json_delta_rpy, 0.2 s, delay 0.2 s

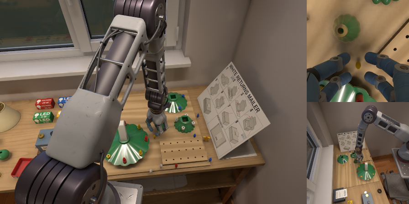R 664 -126 75, 0 0 -100, -62 -79 0, 22, tips 19 -19 147, 18 19 146, -18 18 146, -18 -19 146. Base. Camera 68 -199 908, 68 10 -73, 12 -99 -2

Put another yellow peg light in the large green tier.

{"arm": {"position": {"x": 0.2, "y": 0.0, "z": -17.3}, "grip": 0.09, "thumb": {"thumb_x": 0.0, "thumb_y": 4.0, "thumb_z": 0.0}, "index": {"index_x": 0.0, "index_y": -4.0, "index_z": 0.0}, "middle": {"middle_x": 0.0, "middle_y": -3.0, "middle_z": 0.0}, "ring": {"ring_x": 0.0, "ring_y": 4.8, "ring_z": 0.0}}}
